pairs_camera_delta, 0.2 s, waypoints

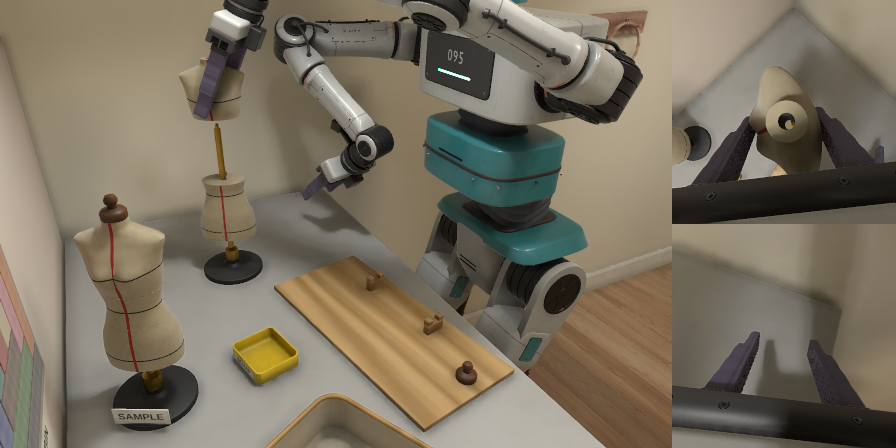R -43 -84 1274, -48 32 82, 76 -31 57, 64. L -222 -217 924, -41 77 50, 19 -46 87, 78. Base. Camera 604, -1 -88 -47

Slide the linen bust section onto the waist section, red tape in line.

R: position x=+0 y=+0 z=+0 | L: position x=-3 y=+5 z=+10 rotation rx=+0.2 ry=-1.1 rz=-0.1 grip=-10 | base forward=+0 left=+0 turn_left=+0.0
